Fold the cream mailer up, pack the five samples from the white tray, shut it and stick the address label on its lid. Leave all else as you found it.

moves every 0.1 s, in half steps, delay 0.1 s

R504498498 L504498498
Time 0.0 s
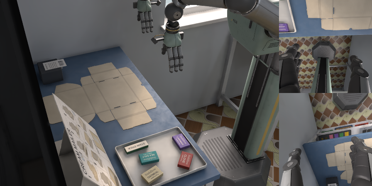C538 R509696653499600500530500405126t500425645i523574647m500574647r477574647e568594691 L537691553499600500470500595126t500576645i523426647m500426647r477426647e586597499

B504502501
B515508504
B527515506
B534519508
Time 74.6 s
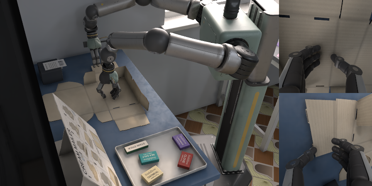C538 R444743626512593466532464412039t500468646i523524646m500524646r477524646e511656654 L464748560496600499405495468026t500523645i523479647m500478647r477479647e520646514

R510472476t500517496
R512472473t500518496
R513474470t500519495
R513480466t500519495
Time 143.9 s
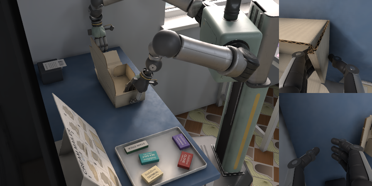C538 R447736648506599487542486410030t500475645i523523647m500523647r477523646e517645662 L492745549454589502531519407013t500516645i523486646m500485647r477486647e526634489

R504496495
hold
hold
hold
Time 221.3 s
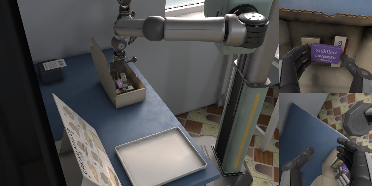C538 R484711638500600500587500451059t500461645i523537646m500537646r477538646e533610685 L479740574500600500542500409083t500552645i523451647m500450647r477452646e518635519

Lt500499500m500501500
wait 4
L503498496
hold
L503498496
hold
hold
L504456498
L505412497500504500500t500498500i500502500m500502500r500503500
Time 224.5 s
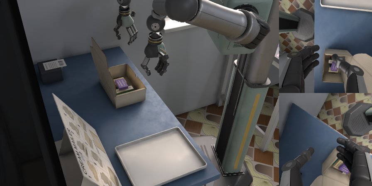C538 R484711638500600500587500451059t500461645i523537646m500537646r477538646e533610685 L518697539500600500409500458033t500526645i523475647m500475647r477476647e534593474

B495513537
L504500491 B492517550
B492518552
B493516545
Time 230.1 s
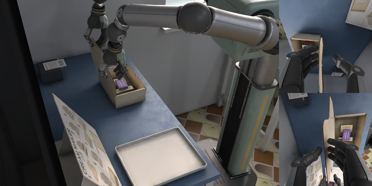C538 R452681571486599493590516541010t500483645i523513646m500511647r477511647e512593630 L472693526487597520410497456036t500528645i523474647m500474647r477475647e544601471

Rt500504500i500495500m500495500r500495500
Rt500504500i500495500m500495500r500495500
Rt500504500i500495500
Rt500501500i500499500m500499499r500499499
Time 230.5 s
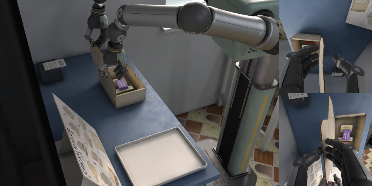C538 R452681571486599493590516541002t500487645i523507647m500507647r477507647e512593630 L472693526487597520410497456036t500528645i523474647m500474647r477475647e544601471

Rt500511495i500495498m500494497r500494497
Rt500522488i500490495m500488494r500488494
Rt500529482i500485492m500484492r500484492
Rt500527483
R504498500497500504500m500484492r500484492
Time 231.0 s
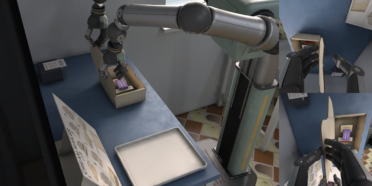C538 R452681571486599493590515541000t500490644i523505646m500505646r477505646e512593630 L472693526487597520410497456036t500528645i523474647m500474647r477475647e544601471

R512500505491498521500
R525502512484496538500
R535506518477498546500
R539512517475500550500e535554618
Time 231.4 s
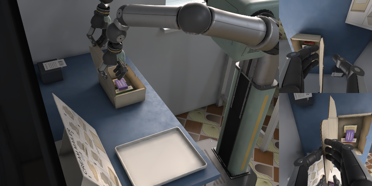C538 R455681573468594485585535540000t500489644i523505646m500505646r477505646e517595648 L472693526487597520410497456036t500528645i523474647m500474647r477475647e544601471

R541522516477500549500e532572605
R541532516477498546500e536580595
R540544515480498543500t500529483i500488494m500486494r500487494e537590585
R538556511482498537500t500529483i500487494m500486493r500486493e539606576
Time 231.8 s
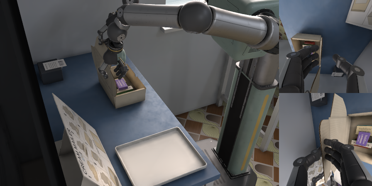C538 R461683576441576472568565533000t500488644i523504645m500503645r477503645e523606664 L473693526487597520410497456036t500528645i523474647m500474647r477475647e544601471

R528558505484498529500e537598560
R518554504487500526500t500526485m500485492r500485492e536584544
R514544504491500521500e531568531
R511524503t500525486i500485492m500483491r500483491e518540515
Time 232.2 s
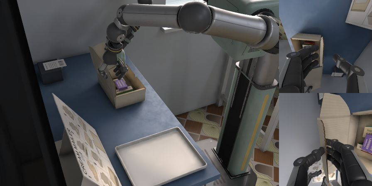C538 R466694578424554463549584523000t500491642i523505646m500505646r477505646e533629679 L472693526487597520410497456036t500528645i523474647m500474647r477475647e544601471

R505506502500500500500t500515493i500490495m500489495r500489495
R501494497503500494500t500502499i500498499m500498499r500498499
R501486497504500491500t500499501i500500499m500500499r500500499
R501482497506500490500t500499500i500500499m500500499r500500499
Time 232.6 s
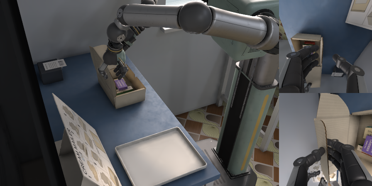C538 R467693578424553464548584523000t500490642i523506646m500506647r477506647e533628679 L472693526487597520410497456036t500528645i523474647m500474647r477475647e544601471

R502480499506500490500t500499500i500501499m500500499r500500499
R500478500506500490500t500499500i500501500m500501500r500501500
R504466500508500485500t500498500i500502500m500502500r500502500
R511440503512500475500t500493500i500507500m500507500r500507500
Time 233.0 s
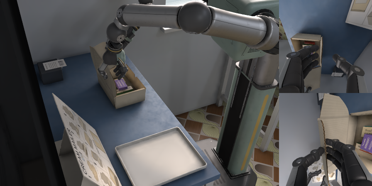C538 R467689578428560465555580526001t500488643i523507646m500507646r477507646e530622676 L472693526487597520410497456036t500528645i523474647m500474647r477475647e544601471

R508432523514500467500t500495500i500505500m500505500r500505500
R490458558512500464500t500492501i500508501m500509500r500509500
R474486582508498459500t500490502i500510501m500510500r500510500e527486520
R465498594507498458500t500488502i500512501m500512500r500513500e518496515
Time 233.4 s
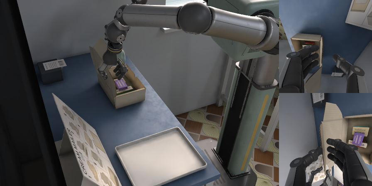C538 R466680586445578471572562532015t500481643i523514646m500514646r477514646e533615677 L472693525487597520410497456036t500528645i523474647m500474647r477475647e544601471

R460500590505496459500t500490501i500510500m500510500e499494498
R455510581505496459500r500507500e480486479
R445516562506496460500t500498500
R435528526507498462500
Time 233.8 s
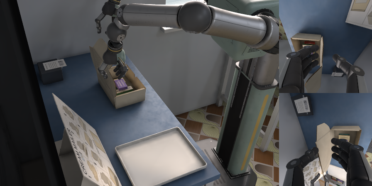C538 R457682606473592472586536536036t500471645i523525646m500525646r477525646e530613673 L472693526487597520410497456036t500528645i523474647m500474647r477475647e544601471

R428536498505498463500t500502500i500501500e408462377
R438536482506498469500e416468366
R445526475505498477500e425492363
R458524473505500479500e435512360
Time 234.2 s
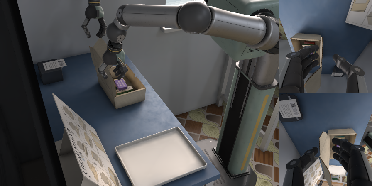C538 R443690605499597475591511539035t500472645i523526646m500525646r477526646e512607647 L472693526487597520410497456036t500528645i523474647m500474647r477475647e544601471

R476512481502500487500e462514405
R493502492501500497500e484510458
hold
hold
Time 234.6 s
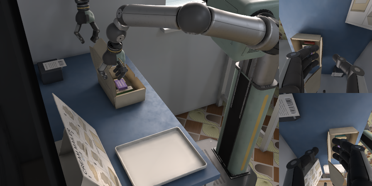C538 R438693602507597476592503540035t500473645i523526646m500525646r477526646e507609636 L472693526487597520410497456036t500528645i523474647m500474647r477475647e544601471

hold
hold
R504498495
R505496497
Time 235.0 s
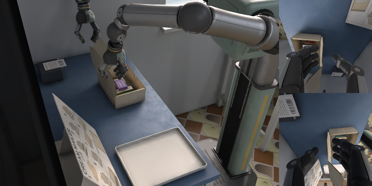C538 R438693602507597476592503540035t500473645i523526646m500525646r477526646e507609636 L472693526487597520410497456036t500528645i523474647m500474647r477475647e544601471

R506496499
hold
hold
hold
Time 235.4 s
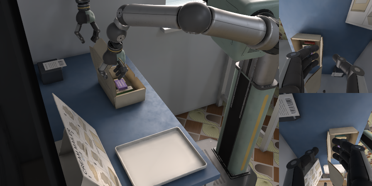C538 R439693602507597476592503540035t500473645i523526646m500525646r477526646e508609636 L472693526487597520410497456036t500528645i523474647m500474647r477475647e544601471

R508522493 L505522504500498500500
R512548489 L506548511
R513558486 L507560512501498497500
R511556487501500497500 L505556513
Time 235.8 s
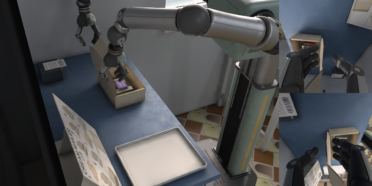C538 R440700601507597477592503540035t500473645i523526646m500525646r477526646e507613637 L473700527487597520411497455036t500528645i523474647m500474647r477475647e542606472

R513556486 L507554512
R513552486 L507552510500498500500
R511530492 L506532506
L504508503
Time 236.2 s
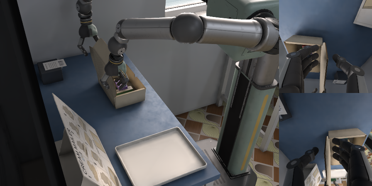C538 R442712598509597477592501540035t500473645i523526646m500525646r477526646e506618637 L473712530488597520411499454036t500528645i523474647m500474647r477475647e539613474

R504498500
Rt500501500i500499500m500499500r500499500 Lt500498500i500502500m500502500r500502500
Rt500505500i500496500m500496500r500496500 Lt500495500i500505500m500505500r500505500
hold
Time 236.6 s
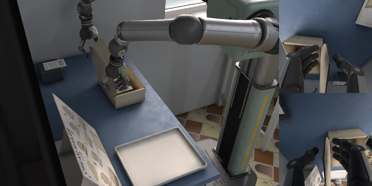C538 R442712598508597477592502540034t500473645i523525646m500525646r477526646e506619637 L474712530488597520411498454034t500527645i523475647m500475647r477475647e539613474

Ri500496500m500496500r500496500 Lt500495500i500505500m500505500r500505500
R504496498t500504500i500496500m500496500r500496500 Lt500495500i500505500m500505500r500505500
Rt500504500i500496500m500496500r500496500 Lt500495500i500505500m500505500r500505500
Rt500504500i500496500m500496500r500496500 Lt500495500i500505500m500505500r500505500
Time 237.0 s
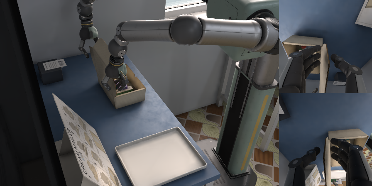C538 R442712598508597477592502540025t500478645i523521646m500520646r477521646e506619637 L473712530488597520411498454023t500522645i523481647m500481647r477481647e539613474

Rt500504500i500496500m500496500r500496500 Lt500495500i500505500m500505500r500505500
Rt500504500i500496500m500496500r500496500 Lt500495500i500505500m500505500r500505500
Rt500504500i500496500m500496500r500496500 Lt500495500i500505500m500505500r500506500
Rt500504500i500496500m500496500r500496500 Lt500495500i500505500m500505500r500506500
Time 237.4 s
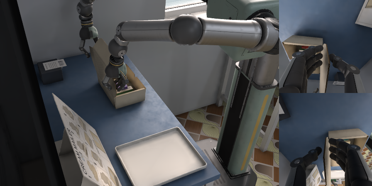C538 R442712598508597477592502540016t500482645i523516646m500516646r477516646e506619637 L473712530488597520411498454012t500516645i523487647m500487647r477487647e539613474

Rt500504500i500496500m500496500r500496500 L504498498t500495500i500505500m500505500r500506500
Rt500504500i500496500m500496500r500496500 Lt500495500i500505500m500505500r500506500
Rt500504500i500496500m500496500r500496500 Lt500495500i500505500m500505500
Rt500504500i500495500m500496500r500495500 Lt500499500i500502500m500502500r500502499
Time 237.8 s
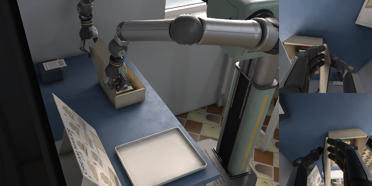C538 R442712598508597477592502540007t500486645i523512646m500511646r477512646e506619637 L473712530488597520411498454002t500511645i523492647m500492647r477492648e539613474

Rt500504500i500495500m500496500r500495500 Lt500489494i500505497m500505497r500507496
Rt500504500i500495500m500495500r500495500 Lt500478487i500510494m500511494r500513493
Rt500499500i500495500m500495500r500495500 Lt500471481i500515492m500515492r500517491
Rt500510496i500495498m500495498r500495498 Lt500473483r500516492
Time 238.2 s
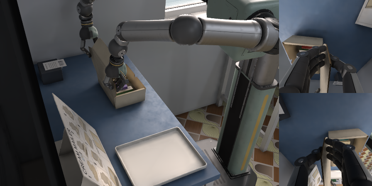C538 R442712598508597477592502540001t500489645i523508647m500508647r477508647e506619637 L473712530488597520411498454000t500510644i523494646m500494646r477494646e539613474

Rt500521488i500490494m500490494r500490494 Lt500473483
Rt500530481i500487492m500487492r500486492 L504496498501500502500
Rt500528482
Ri500486493m500486493r500485493
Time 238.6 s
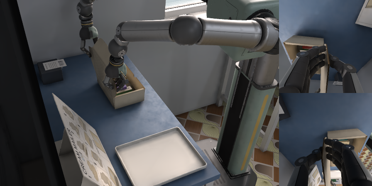C538 R442712598508597477592502540000t500491644i523506646m500506646r477507646e506619637 L473712530488597520411498454000t500509644i523494646m500494646r477494646e540613473

hold
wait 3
R504496503 L504496498
hold
hold
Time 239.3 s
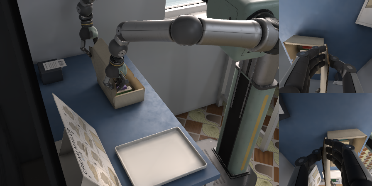C538 R442712598509597477592501540000t500492644i523506646m500506646r477507646e506618637 L473712530487597520411498454000t500509644i523494646m500494646r477494646e540613473

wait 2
L505498497500498500500
R508500502502508499500 L509498500501490497500
R511500503505520497500 L513500502502480495500
R515500506508530493500 L514500504502470492500
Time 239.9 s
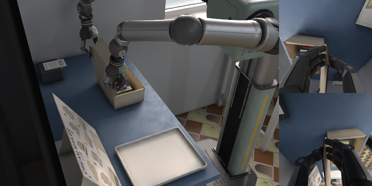C538 R443712599508597477593500536000t500492644i523506646m500506646r477507646e506619638 L474712531488597520414500450000t500509644i523494646m500494646r477494646e540614473

R516498505508538489500 L513498507502462487500e496508509
R518498504508546486500 L513496507506456485500e495512507
R520498503508552485500 L515496510509450484500e497516499
R522496499506554481500t500526484r500483492 L515496510512444484500e498526492
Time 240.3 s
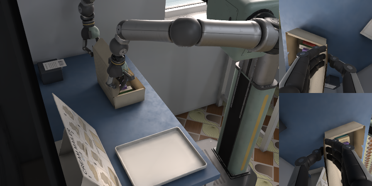C538 R445712599510597480599491507000t500492643i523505645m500506646r477507646e506620639 L476712533491597521433509427000t500509644i523495645m500494646r477493646e539616473

R523496497503558480500 L515494515513440486500t500474484i500513494m500515493r500518492e500530484
R524498494501562481500e501508506 L511496517514440488500e503532480
R525498491498564480500e504508516 L511496519518438490500e506534474
R524500489495562482500 L507496521519438492500e507534471
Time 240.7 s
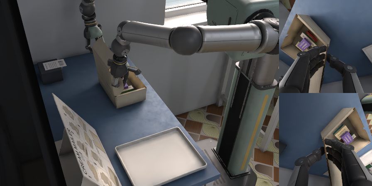C538 R449711599515596475590477463000t500492643i523505645m500506646r477508646e507622643 L479712536490596527472523407000t500508643i523495646m500494646r477493647e540622468

R521500489493560483500 L504498520519438497500e509534470
R520500487490558485500 L503498521518440499500
R518502483489556488500 L502498520516444500500
R516502484488552491500t500525485i500487494m500485493r500481490 L501498518515450503500
